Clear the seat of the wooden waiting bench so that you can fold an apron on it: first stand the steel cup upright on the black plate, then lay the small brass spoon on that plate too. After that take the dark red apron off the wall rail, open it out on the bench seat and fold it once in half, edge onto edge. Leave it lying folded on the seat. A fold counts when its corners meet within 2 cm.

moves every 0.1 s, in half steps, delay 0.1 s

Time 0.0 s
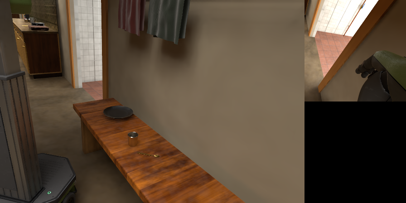C522 R352415664500600500520500598096t515488623i521606624m504606625r487607622e361418589

hold
R506506506501500503500
R515514513502498504500
R532528524503498507500
R546544531507500512500
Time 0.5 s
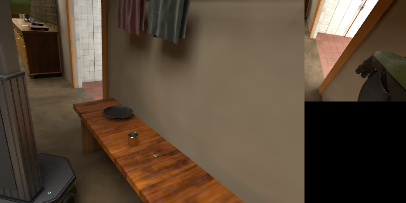C522 R355418667497600501519499598096t515488623i521606624m504606625r487607622e364425595

R554556531511502512500
R556562528517502511500
R556562521522504510500
R558568510523506508500
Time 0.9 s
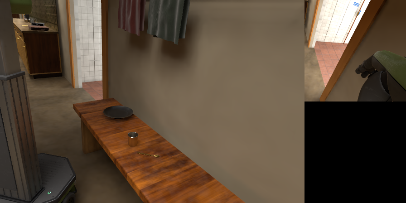C522 R366429673489599512520491597096t515488623i521606624m504606625r487607622e371443605

R561576503527508506500
R564582498532510507500
R569592491535514505500
R572600483537518503500
